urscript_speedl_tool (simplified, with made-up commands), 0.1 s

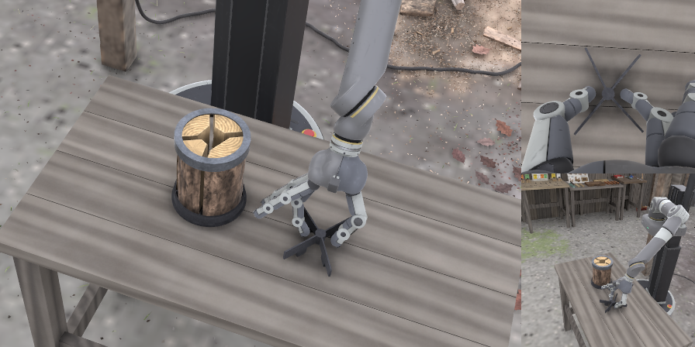R 229 1326 1006, -15 88 -44, -95 0 32, 43, tips 0 -34 176, 30 125 157, 0 32 178, -30 125 157. Camera 1369, 6 75 65, 100 -8 0

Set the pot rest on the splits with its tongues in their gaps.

speedl(in_tool([0.000, 0.000, 0.000, 0.00, 0.00, 0.00]), a=5)
rq_move(195)
set_thumb([0.000, 0.020, 0.000])
set_index([0.000, 0.000, 0.000])
set_middle([0.000, -0.027, 0.000])
set_ring([0.000, 0.000, 0.000])
